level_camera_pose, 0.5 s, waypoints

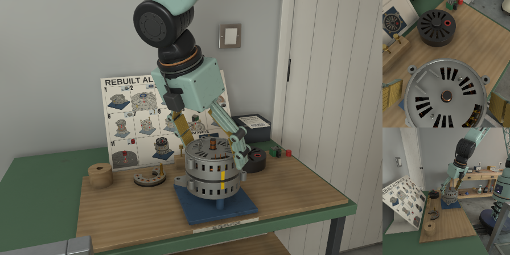R 47 324 676, 28 92 27, 71 -1 -70, 155. Camera 470, -1 36 93, 100 2 0
R512581419528592527571499430155

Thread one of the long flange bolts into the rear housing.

R510569422525594524584491447155
